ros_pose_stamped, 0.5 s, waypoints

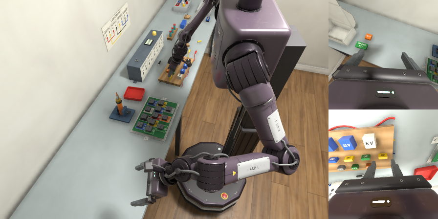R 322 -398 72, 28 -10 -95, 33 94 0, 43. L 396 455 322, 75 2 -66, 4 -100 1, 110. Base. Camera 269 721 1051, 6 -63 -77, -100 -6 -3
right_pose: {position: {x: 0.3217, y: -0.3982, z: 0.0724}, orientation: {x: 0.167, y: 0.974, z: -0.026, w: 0.149}}
right_gripper: {position: 0.0429}
left_pose: {position: {x: 0.3964, y: 0.4549, z: 0.3224}, orientation: {x: -0.912, y: -0.017, z: -0.410, w: 0.005}}
left_gripper: {position: 0.1100}
base: {forward: 0.0000, left: 0.0000, turn_left: 0.000}

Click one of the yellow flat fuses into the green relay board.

right_pose: {position: {x: 0.3226, y: -0.3987, z: 0.0366}, orientation: {x: 0.171, y: 0.974, z: -0.027, w: 0.148}}
left_pose: {position: {x: 0.3967, y: 0.4545, z: 0.3225}, orientation: {x: -0.912, y: -0.017, z: -0.411, w: 0.005}}
base: {forward: -0.0002, left: -0.0001, turn_left: 0.000}
